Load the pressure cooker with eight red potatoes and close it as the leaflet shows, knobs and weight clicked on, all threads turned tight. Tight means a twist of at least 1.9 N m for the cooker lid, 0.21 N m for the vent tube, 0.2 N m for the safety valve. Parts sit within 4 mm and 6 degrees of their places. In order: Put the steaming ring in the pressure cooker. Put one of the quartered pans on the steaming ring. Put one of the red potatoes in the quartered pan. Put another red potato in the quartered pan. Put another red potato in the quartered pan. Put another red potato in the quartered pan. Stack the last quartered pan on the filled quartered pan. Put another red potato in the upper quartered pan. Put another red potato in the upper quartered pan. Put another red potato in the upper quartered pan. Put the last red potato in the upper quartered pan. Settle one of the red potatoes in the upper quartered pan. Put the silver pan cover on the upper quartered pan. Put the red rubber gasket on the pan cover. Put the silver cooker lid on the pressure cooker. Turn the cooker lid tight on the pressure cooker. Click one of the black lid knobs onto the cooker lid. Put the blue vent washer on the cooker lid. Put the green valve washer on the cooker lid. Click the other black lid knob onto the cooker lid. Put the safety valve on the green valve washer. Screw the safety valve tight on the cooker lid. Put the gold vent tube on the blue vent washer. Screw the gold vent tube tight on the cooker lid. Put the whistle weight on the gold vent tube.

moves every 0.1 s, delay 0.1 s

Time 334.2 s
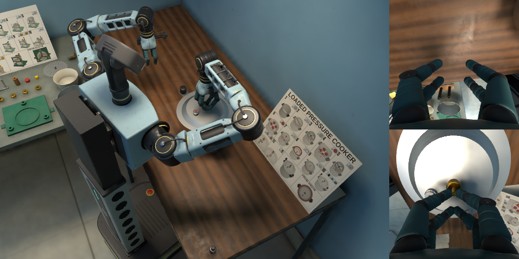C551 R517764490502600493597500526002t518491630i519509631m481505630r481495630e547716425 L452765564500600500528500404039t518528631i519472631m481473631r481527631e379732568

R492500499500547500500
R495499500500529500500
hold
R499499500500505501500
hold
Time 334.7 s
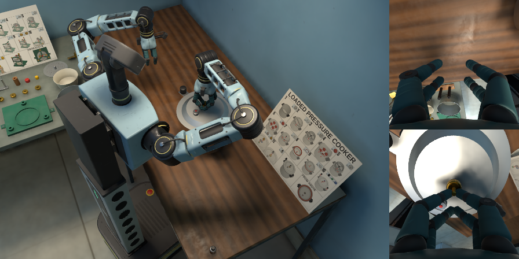C551 R514764490498600492597500474002t518490630i519509631m481505630r481495630e546714425 L452765564500600500528500404039t518528631i519472631m481473631r481527631e379732568

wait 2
Rt500508497i499487494m500489494r500511494
R499498499t500499500i500499500m500501500r500501500
Rt500498500i500502500m500502500r500498500
R500499499500497500500t500496500i500504500m500504500r500496500
R501500499500488500500t500494500i500506499m500508500r500492500
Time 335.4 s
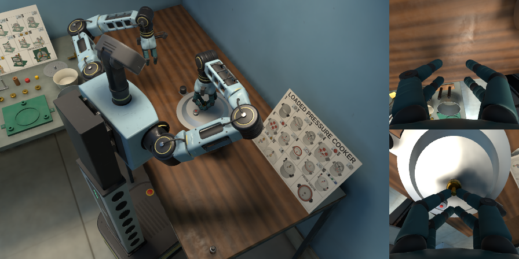C551 R514764490498600492596500473006t518489631i519511631m481507630r481494630e546714425 L452765564500600500528500404039t518528631i519472631m481473631r481527631e379732568

R503501499500476500500t500494500i500506499r500492500
R506501499500458500500t500497501i500504500m500507501r500493501
R508500500501444500500e502507502
R509500501501434500500e502507502
R509500502501431500500r500498500e502507502
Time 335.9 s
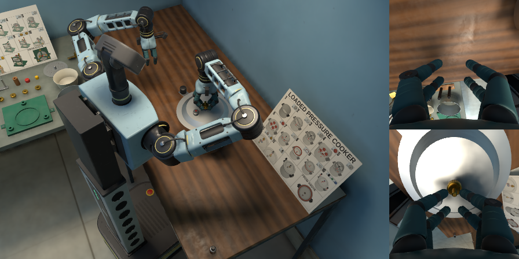C551 R516764491501600492599500513018t518483631i519517631m481516631r481485631e547716425 L452765564500600500528500404039t518528631i519472631m481473631r481527631e379732568

R508500504500430499500
R507500506500430499500r500499500
R505499508500429499500
R503500509500429500500e502509503
R501499509500429500500e502508502
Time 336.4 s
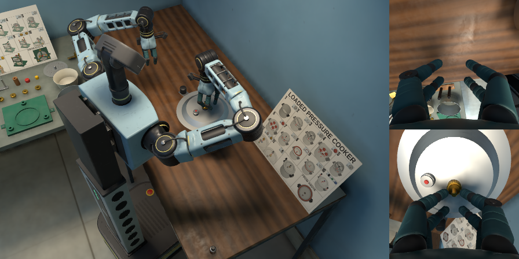C551 R519764493507600497543500590018t518483632i519518631m481516631r481483631e548720426 L452765564500600500528500404039t518528631i519472631m481473631r481527631e379732568

R499500509500430500500e501508504
R497499509500430500500e502509503
R495500508500430500500e502509503
R493499507501430500500e502509502
R492500505500429500500e502511503
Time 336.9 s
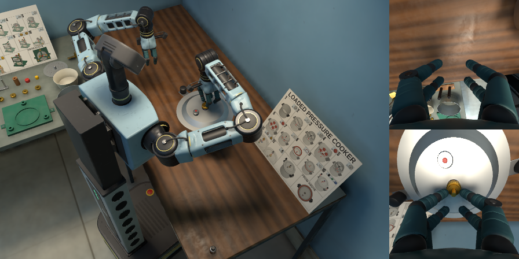C551 R519764498506600504446500584018t518483632i519518631m481516631r481483631e548723427 L452765564500600500528500404039t518528631i519472631m481473631r481527631e379732568

R491500503500429499500e502510502
R490500501500429499500e501510504
R489500500501430500500e501509503
R489500498500430500500
R490499495500430500500
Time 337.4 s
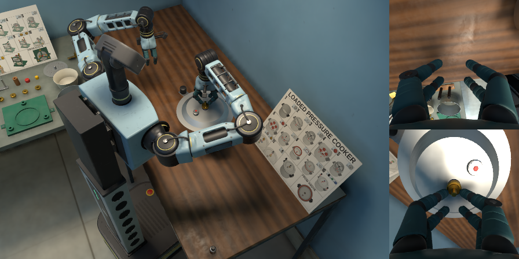C551 R515764499500600508400500499018t518483632i519518631m481516631r481483631e549727429 L452765564500600500528500404039t518528631i519472631m481473631r481527631e379732568

R491500493500429500500
R492500492500429500500
R493500491500430500500e500508504
R495500489500430500500e500505502
R497499489500432500500
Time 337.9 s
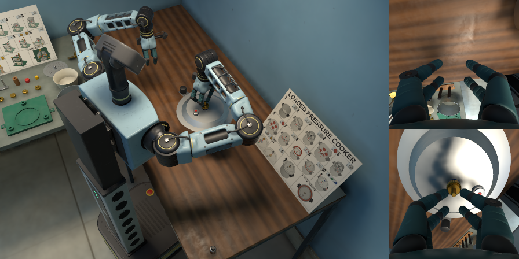C551 R512764497493600504448500415018t518483632i519518631m481516631r481483631e549731430 L452765564500600500528500404039t518528631i519472631m481473631r481527631e379732568

R499499490500441500500
R500499492500453500500
R500500494500471500500
hold
hold
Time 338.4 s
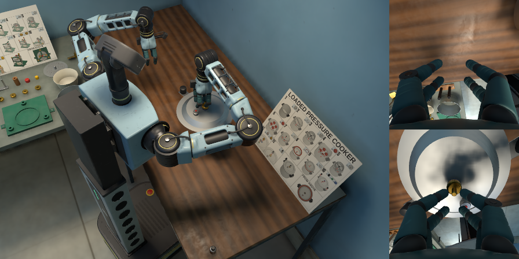C551 R511764494492600498523500403018t518483632i519518631m481516631r481483631e549734431 L452765564500600500528500404039t518528631i519472631m481473631r481527631e379732568

hold
hold
Rt500506499i500495500m500495500r500504500
hold
Rt500506500i500495500m500495500r500505500
Rt500505500i500495500m500495500r500505500
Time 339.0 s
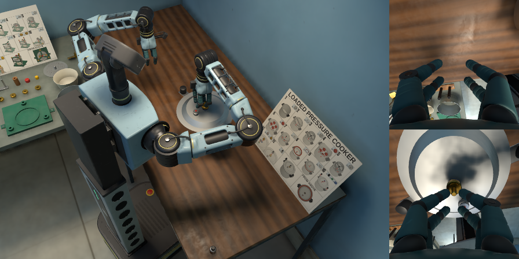C551 R511764494492600498527500404011t518487631i519515631m481514631r481485631e549734431 L452765564500600500528500404039t518528631i519472631m481473631r481527631e379732568

Rt500502500i500495500m500495500r500505500
Rt500499500i500495500m500495500r500505500
Ri500500499m500495500r500505500
Ri500500499m500496500r500505500
R500500499t500504498i500494498m500496498r500504498
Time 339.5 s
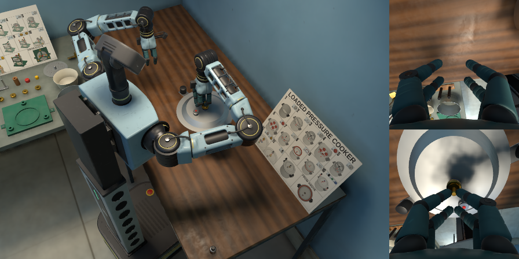C551 R511764494493600498527500404007t518488632i519511632m481507631r481492631e549734431 L452765564500600500528500404039t518528631i519472631m481473631r481527631e379732568

Rt500511496i500484494m500487493r500512494
Rt500516493i500475488m500478487r500521488
Rt500517492i500474485m500477485r500523486
R500500499500501500500i500474485m500477486
R500500501500511500500
R500500503500524500500
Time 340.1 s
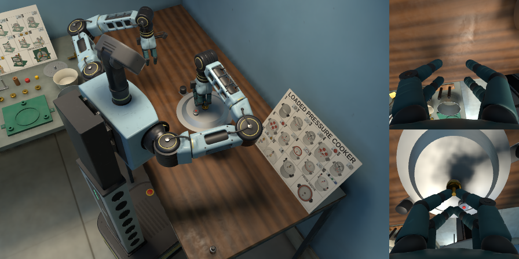C551 R511764494492600498526500404003t518490631i519509631m481504630r481494630e549734431 L452765564500600500528500404039t518528631i519472631m481473631r481527631e379732568

R500499505501542500500
R501499507501556500500e500491496
R503500508501565500500
R505500508500569500500
R507499507500571500500
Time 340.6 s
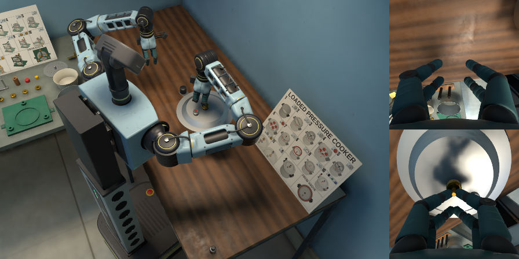C551 R511765497493600503461500408002t518491630i519509631m481504630r481494630e549732430 L452765564500600500528500404039t518528631i519472631m481473631r481527631e379732568

R508500506500571500500e499490498
R510500504501571500500e499489496
R510499502501571500500e500489494
R511499499501571500500e499490496
R511500497500571500500e499491497
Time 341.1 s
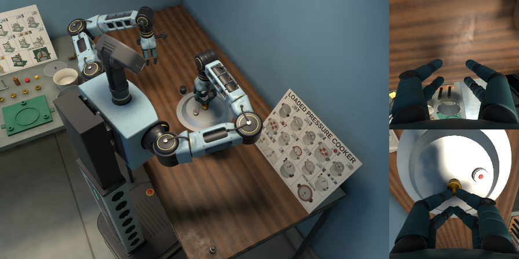C551 R515765500499600508401500485002t518491631i519509631m481504630r481494630e549728429 L452765564500600500528500404039t518528631i519472631m481473631r481527631e379732568

R510500495500570500500e499491497
R509500493500570500500e499492497
R508499491500570500500e499491496
R506499490500571500500e499491496
R504499489500571500500e498490497
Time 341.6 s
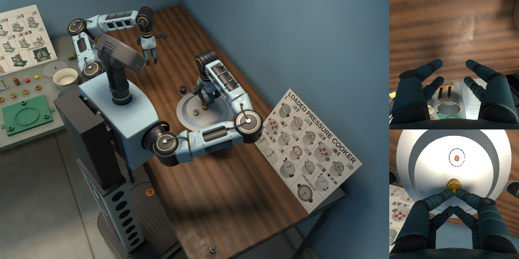C551 R519765498506600505434500575002t517491630i519509631m481504630r481494630e549724428 L452765564500600500528500404039t518528631i519472631m481473631r481527631e379732568

R502500488500571500500e498491498
R500500488500570500500e498490497
R498500488500570500500
R496499488500570500500
R494500489500571500500
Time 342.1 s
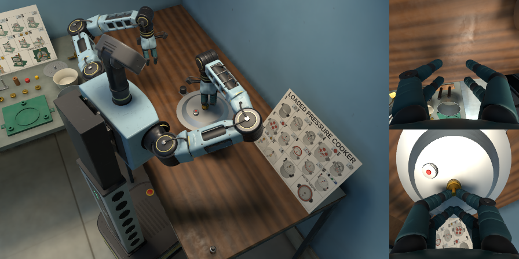C551 R520765494508600498529500596002t517491630i519509631m481504630r481494630e548720426 L452765564500600500528500404039t518528631i519472631m481473631r481527631e379732568

R492500491500571500500i499474484
R490500492500571500500i499474484e497490498
R489500494500571500500i499474484e497489498
R489499496500569500500t501515493i499474485e496488498
R490499498500559500500i499474485
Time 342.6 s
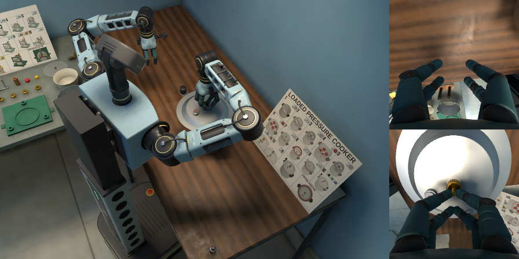C551 R517765490502600492597500526002t517491630i519509631m481504630r481494630e547717425 L452765564500600500528500404039t518528631i519472631m481473631r481527631e379732568

R492499499500546500500i499474485
R495499500500529500500i498474485
Ri498474485
Ri498474485
Rt501510495i498481490m500484491r500515491
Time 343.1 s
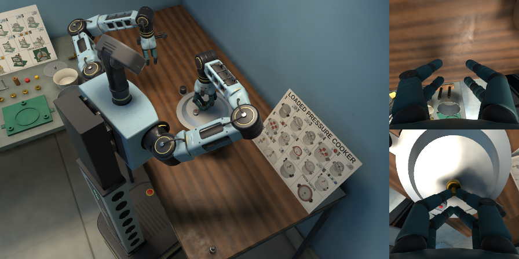C551 R514765490498600492597500474002t518491631i519509631m481504630r481494630e546714425 L452765564500600500528500404039t518528631i519472631m481473631r481527631e379732568

Rt501506498i498487494m500491495r500509495
Rt501508497i498484493m500488494r500512494
Rt500505498i499492496m500494497r500506497
Rt500501500i500499500m500499500r500501500
R499498500t500498500i500502500m500502500r500498500
Rt500496500i500504500m500504500r500496500
R501499499501494500500t500490499i500510499m500513500r500489500
R503501498501483500500t500486500i500516499m500518500r500484500
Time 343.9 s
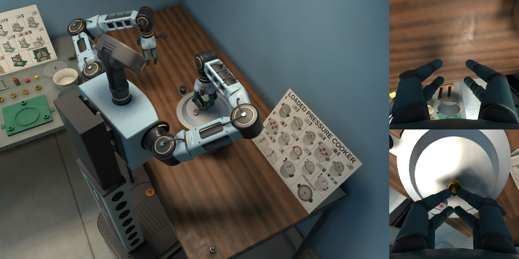C551 R514764491498600492597500474010t518487631i519513631m481508631r481491630e546714425 L452765564500600500528500404039t518528631i519472631m481473631r481527631e379732568

R505501498500467500500t501489500i500512499
R507501499500450500500i500507500r500491500
R508500501500438500500e502507503
R509500502500432500500e502507502
R509500504500430500500e502507502
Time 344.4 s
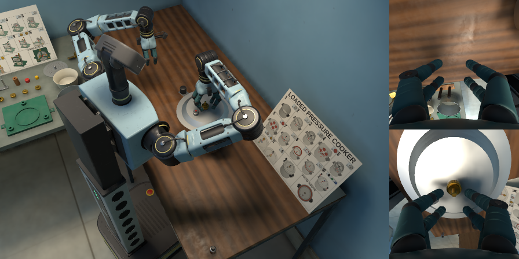C551 R517765491502600493595500532035t519474631i519526631m481525631r481476631e547717425 L452765564500600500528500404039t518528631i519472631m481473631r481527631e379732568

R507500505500430500500r500499500
R506500507500430500500
R504500508500429500500
R502500509500429499500e502509503
R500500509500429499500e502507502
